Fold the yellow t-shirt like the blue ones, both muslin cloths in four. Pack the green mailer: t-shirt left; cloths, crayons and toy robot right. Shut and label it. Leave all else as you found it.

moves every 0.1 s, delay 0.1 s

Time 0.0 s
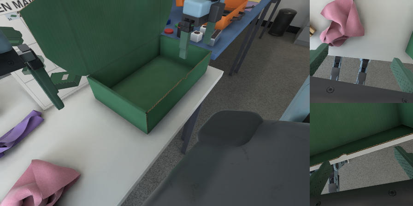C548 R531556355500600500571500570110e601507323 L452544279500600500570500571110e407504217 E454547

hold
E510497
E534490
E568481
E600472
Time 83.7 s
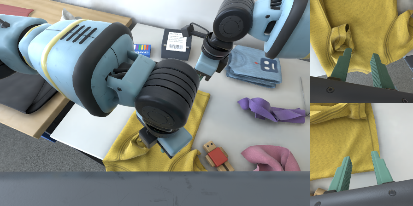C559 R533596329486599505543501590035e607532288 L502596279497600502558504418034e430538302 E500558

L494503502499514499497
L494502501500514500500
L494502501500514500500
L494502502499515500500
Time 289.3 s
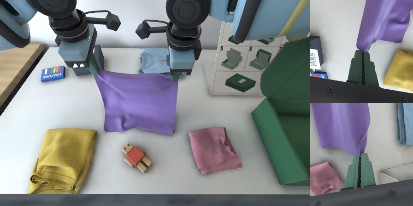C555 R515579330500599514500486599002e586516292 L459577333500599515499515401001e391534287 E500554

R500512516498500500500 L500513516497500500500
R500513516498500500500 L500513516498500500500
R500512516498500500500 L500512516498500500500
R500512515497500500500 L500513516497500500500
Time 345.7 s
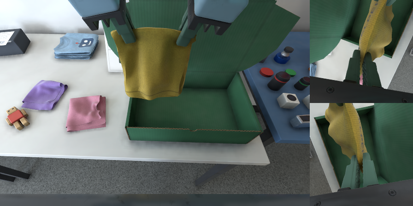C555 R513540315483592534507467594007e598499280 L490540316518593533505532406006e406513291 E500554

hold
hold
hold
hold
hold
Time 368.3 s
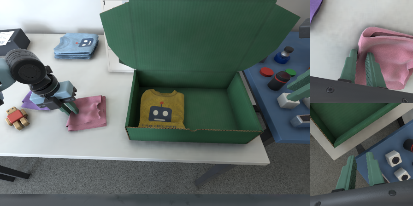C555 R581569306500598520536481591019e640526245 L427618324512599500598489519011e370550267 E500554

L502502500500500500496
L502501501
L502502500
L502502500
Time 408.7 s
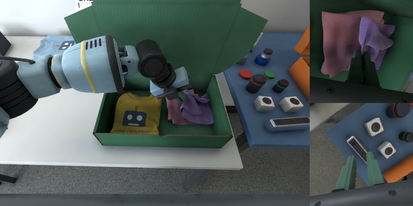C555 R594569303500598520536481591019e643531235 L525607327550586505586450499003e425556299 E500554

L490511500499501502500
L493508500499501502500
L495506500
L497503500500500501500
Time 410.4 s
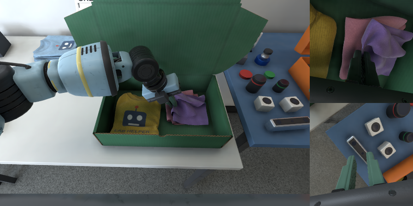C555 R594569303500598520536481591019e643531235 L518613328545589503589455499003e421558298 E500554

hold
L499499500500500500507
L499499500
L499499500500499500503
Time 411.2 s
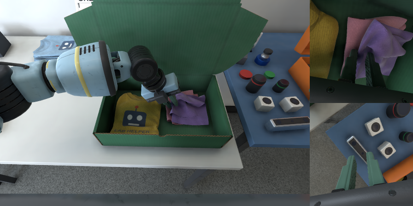C555 R594569303500598520536481591019e643531235 L518612328545589503589455500016e421558297 E500554

L497500500500501502500
L494500501500501505500
L491500501500500508500
L488499500499500510500
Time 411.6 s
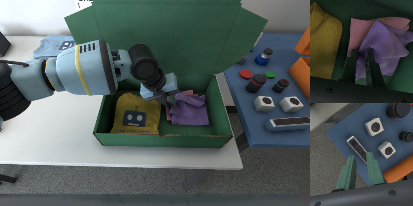C555 R594569303500598520536481591019e643531235 L515612328539592503592461499016e421556298 E500554

L486496499500500510500
L486492500500500509500e501483503
L489486500501500507500
L492482499501500504500
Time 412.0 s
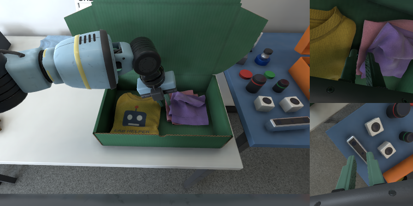C555 R594569303500598520536481591019e643531235 L510610328528596503596472499016e422551299 E500554

L494480499501500503500
R500500500 L494481498
L495481498501500501500
L494482498501500501503
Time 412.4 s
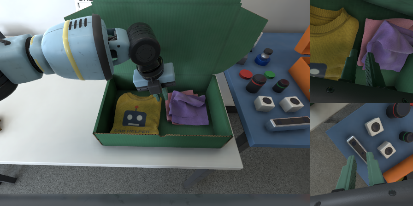C555 R594569303500598520536481591019e643531235 L507600327524597505597476499016e420545299 E500554

L494481499501500501500
L493482498501500502500
L493483498
L493483498501499501500
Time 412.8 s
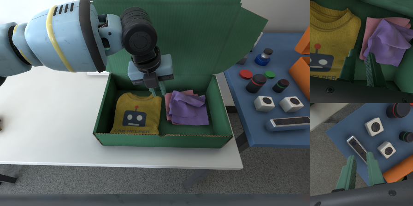C555 R594569303500598520536481591019e643531235 L505593326522597507597478498019e418541299 E500554

L494485498e496488499
L495487498
L495490498500500501500
L497492499
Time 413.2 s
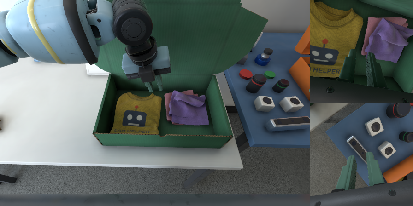C555 R594569303500598520536481591019e643531235 L502587325522597508598478499019e416537298 E500554

L499496499
hold
hold
hold
R494500502500499500503 L496498500501501500500
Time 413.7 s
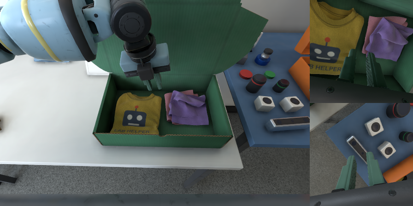C555 R594569303500598520536481591019e643531235 L501585325521598508598479499019e416535298 E500554

R488501503500497499505 L492496499501501501500
R482501505499495499500 L487493499501501501500
R479502506499494499505 L484492499501502502500
R474503508499494499500 L480491498501502502500
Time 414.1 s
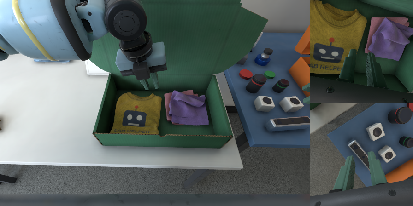C555 R588569305500598520531481593029e641528241 L497583325520598509598480497019e411534297 E500554

R471504509500493499505e488486525 L478490497501502502500
R469505509499492499500 L475490497501502502500
R470506510499492499505 L474491497501502503500
R470508510499492498500 L473493497501503503500e480492490
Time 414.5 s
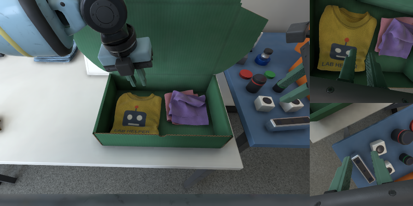C555 R577571309500598519522482596034e637524250 L489580324517598510598483494019e405532295 E500554

R471508511500491498505 L472494497501503503500
R471508511499491499500 L471495497500503503500
R470509511499491499504 L470495496500503503500
R470510511499491499500 L469496496500503503500
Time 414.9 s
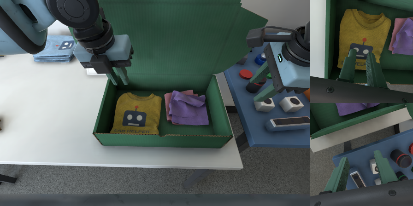C555 R564575313500599517509483598044e629521262 L476577323514599511599487489019e396530290 E500554

R469512512499491499505e476496526 L467497497501503503500
R470514513499491499500 L466497497501504503500
R471515512498491499504 L465497496500504503500
R473517512498491499500 L465498496500503503500e478498481
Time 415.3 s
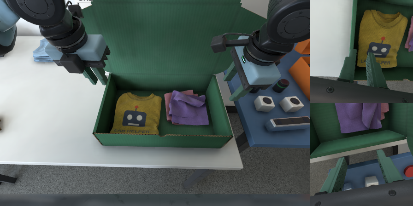C555 R549581320500599515493485599057e616521277 L460575321510599511598492483019e384530282 E500554

R476518512499491499503 L466499496500503503500
R480520510499492499500 L467499495500504503500
R484522509499493499500 L469499495500503504500
R487524509499494499500 L471500496500503504500
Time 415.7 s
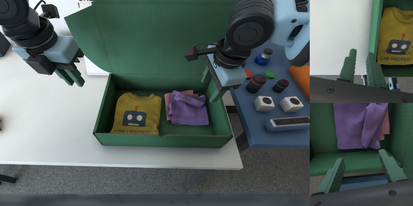C555 R539589324500599512480488597060e607525285 L445574319506599511598496478019e375531273 E500554

R489526507499495500500 L473500496500503503500
R491526506499496500500e489509508 L476500496500502503500
R494523505499498500500e490510507 L479500496500502503500
R496519504499498500500e493509505 L484500497e493499490
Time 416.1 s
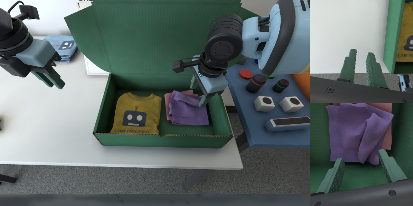C555 R535599327500599510474490596060e603529288 L435574318502599511597501475019e371531268 E500554

R498515502 L489500498500501501500
R499507502500499500500 L494499499
R500504500
hold
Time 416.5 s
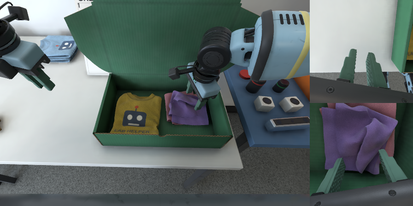C555 R534606329500600509472491596060e601532290 L430574317501599511596502473019e368531265 E500554

hold
R500502500499500500500
R499505500
R499508500498500500500
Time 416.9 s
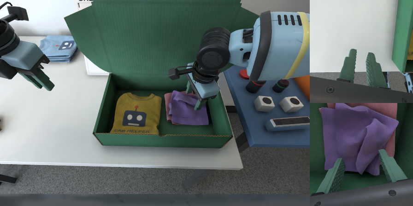C555 R534606329500600508472492596060e601532290 L430574317501599511596502473019e368531265 E500554

R499510500497500500500
R499512500497500500500
R499513499498500500500
R499512500
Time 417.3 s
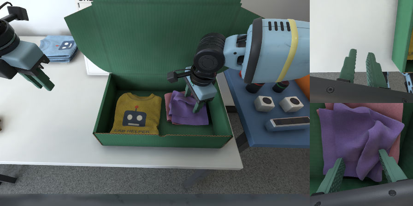C555 R533612328500600504472496596060e599536291 L430574317501599511596502473019e368531265 E500554

R500510500
R500509500
R500507500
R500503500499500500500
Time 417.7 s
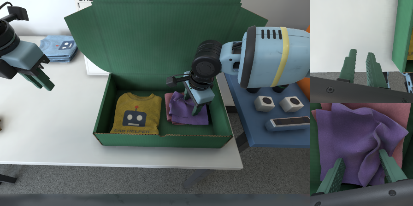C555 R533615328500600504472496596060e599537291 L430574317501599511596502473019e368531265 E500554

hold
R500501500
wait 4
R500501500
hold
hold
R500502500500500500505
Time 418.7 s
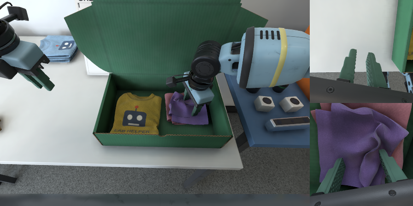C555 R533616328500600503472497596060e598538292 L430574317501599511596502473019e368531265 E500554

R501501499
R501501498500500500508
R501501497
R501501497500500500505
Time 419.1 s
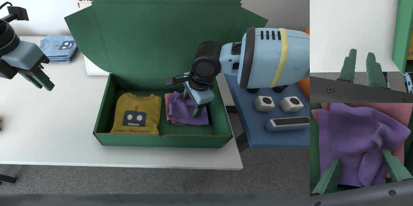C555 R533616328500600503472497596070e599538291 L430574317501599511596502473019e368531265 E500554

R501501496
R501502496500500500505
R501501497
R501501497500500500506
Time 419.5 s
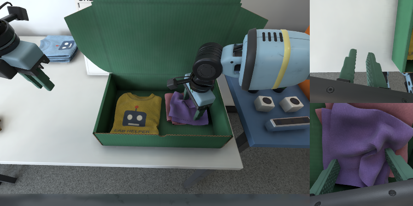C555 R534616327500600503472497596080e600538291 L430574317501599511596502473019e368531265 E500554

R501501497
R501501497500500500505
R501501497
R501501497
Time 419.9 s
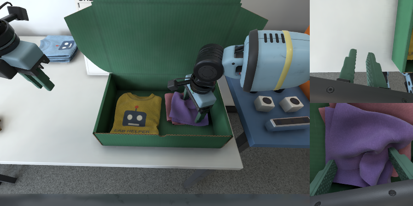C555 R534616325500600503472497596090e600538291 L430574317501599511596502473019e368531265 E500554

hold
hold
hold
R500497500
R500493500
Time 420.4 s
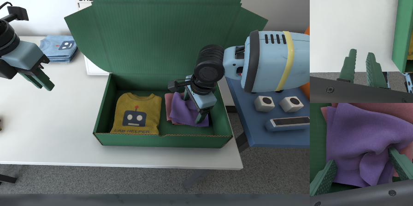C555 R534616325500600503472497596090e601538290 L430574317501599511596502473019e368531265 E500554

R499490500501500500500
R499488500501500500497
R500486500501502501500
R501487500501504501488
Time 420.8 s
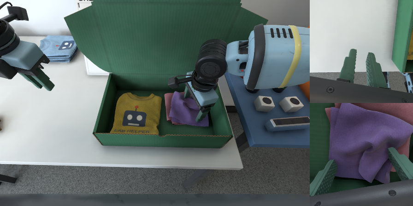C555 R534610325500600504473496596087e602536290 L430574317501599511596502473019e368531265 E500554

R501488501502508501500
R501489501504512501491
R503489501504514501500
R505491502504514502491
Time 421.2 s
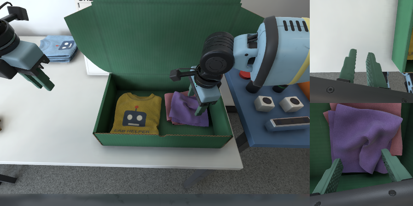C555 R535606325499600509486491599069e603534289 L430574317501599511596502473019e368531265 E500554

R506492502504514502500e508494495
R507493502504514501494e505493496
R507495502503512501500e506496496 L500500500
R506496502503510501496e506497496
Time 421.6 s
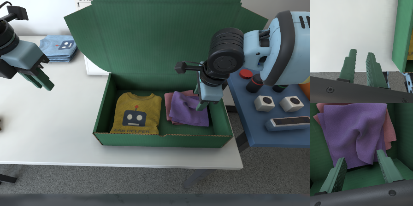C555 R537603326500599515507485599054e606532287 L430574317501599511596502473019e368532265 E500554

R506500500502508501500
R504497502502506501500
hold
hold
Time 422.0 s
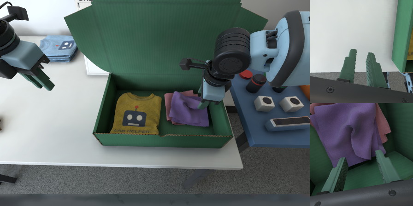C555 R540602326500598518518482597050e609531285 L430574317501599511596502473019e368531265 E500554

hold
R499502497501499500494
R498503495502499500482
R498505493503498499500
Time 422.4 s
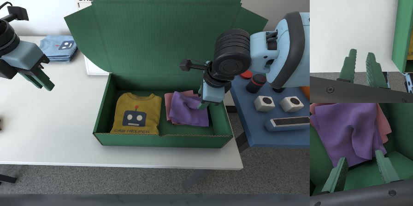C555 R539602325500598519518481597041e609531285 L430574317501599511596502473019e368531265 E500554

R497507491503497499482
R496509490504497499500
R497510490505497499490
R497512489507497499500
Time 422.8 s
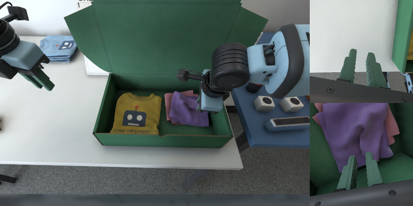C555 R538605322501597525514476596009e609532285 L430574317501599511596502473019e368531265 E500554

R498513490508497500495
R499514495508498500500
R499514501506499500500e497507502
R500510508504499500500e497503502
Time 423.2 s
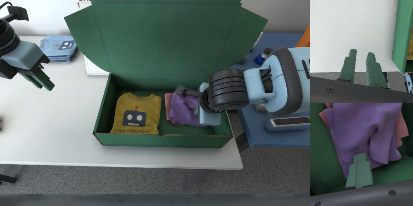C555 R537612319500593536510464593000e609536285 L430574317501599511596502473019e368531265 E500554

R501506514503500500500
R503503517503500500500
R504501518504500500500
R504499519504500500500
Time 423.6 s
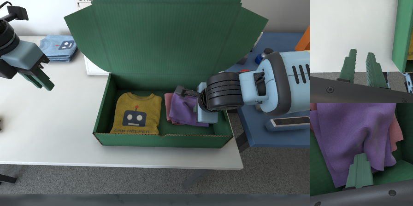C555 R538614325500592540509460591000e609537286 L430574317501599511596502473019e368531265 E500554

R503498519504500500500
R502494514503500500500
R502490507502500500500
R502485502
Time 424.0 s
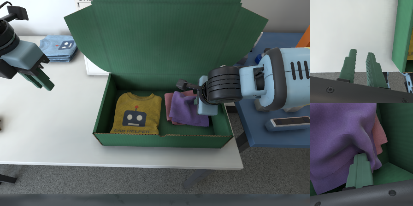C555 R539611332500589545510455589000e609536285 L430574317501599511596502473019e368531265 E500554

R502482501499500500500
R502482499498501500500e501486498
R503483498497502500500
R503483496497501500500
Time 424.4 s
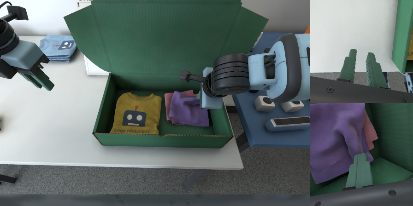C555 R540604331501590543510457590000e610532284 L430574317501599511596502473019e368531265 E500554

R504483495497501501500
R505484494497501501500
R505484494497501500500
R505484493497501500500
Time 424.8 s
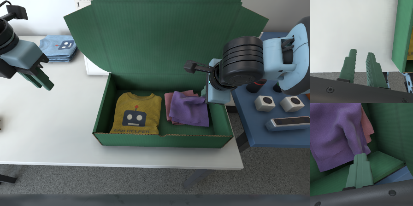C555 R542597329500592539512461591000e612528282 L430574317501599511596502473019e368531265 E500554

R505484493497502501500
R506486493497502501500
R507486494497501500500
R507486494497501500500
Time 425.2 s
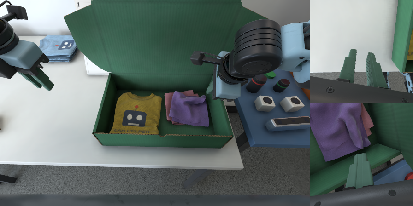C555 R544590326500594535515465593000e615525279 L430574317501599511596502473019e368531265 E500554

R507487494497502501500
R508488494497503501500e505491493
R509488493497503500500e507491492
R510488493497503500500
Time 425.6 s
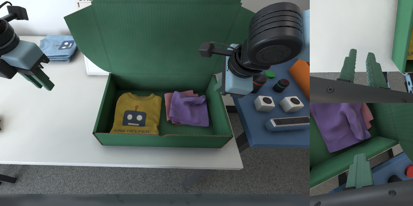C555 R548585323500595531518470594000e618523276 L430574317501599511596502473019e368532265 E500554

R511489493497503501500
R511489493497502501500
R512489492496502500500
R513489492497503500500
